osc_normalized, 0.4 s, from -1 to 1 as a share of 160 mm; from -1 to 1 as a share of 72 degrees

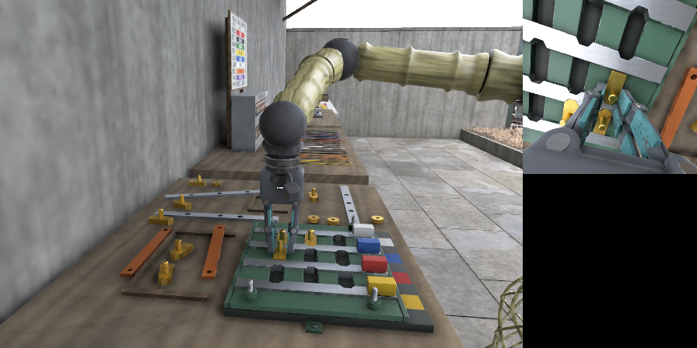R 775 -31 47, -1 -1 -100, 97 -24 0, 24. Base. Camera 907 664 373, -13 -96 -26, -99 13 1

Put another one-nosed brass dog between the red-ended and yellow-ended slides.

[0.058, -0.014, 0.160, 0.007, -0.001, -0.007, 0.56, 0.000, 0.000, 0.000]
